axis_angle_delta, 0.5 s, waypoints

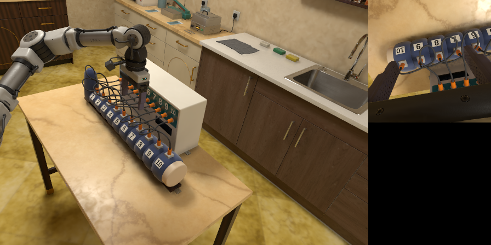R 700 -53 1170, -6 1 -100, -1 100 1, 97. Base. Camera 267 -742 1687, 58 56 -59, 75 -64 13

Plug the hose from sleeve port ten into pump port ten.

position: -3.6 0.0 0.4; rotation: 0.14 0.88 0.46 0.3; gripper: 11.0
base: 0.0 0.0 0.0
